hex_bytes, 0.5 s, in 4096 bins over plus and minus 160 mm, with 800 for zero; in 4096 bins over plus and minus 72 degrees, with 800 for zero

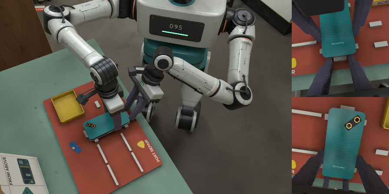R -107 823 468, 0 100 0, -49 0 87, 73. L -49 836 500, -43 87 -24, -49 0 87, 35. Camera 870, 1 83 56, 100 -1 0

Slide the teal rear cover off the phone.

8027F77ED80080080081D7FE8007FF800800800B99
